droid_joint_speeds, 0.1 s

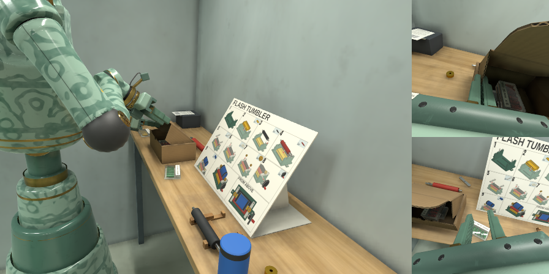R joints 32 29 -78 131 23 -118 91, 378 -78 197, 80 3 -60, 28 -90 33, 30. L joints -21 2 -10 107 -46 -15 55, 418 195 100, 96 -1 -27, 0 -100 2, 2. Torso joints 437. Base. Camera 167 -911 442, 38 86 -33, 92 -39 5

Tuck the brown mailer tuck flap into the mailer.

[0.18, -0.31, 0.52, 0.02, 1.29, -0.73, -0.73, 0.67, 0.00, 0.00, 0.00, 0.00, 0.00, 0.00, 0.00, 0.97, 0.000, 0.000, 0.000, 0.00]
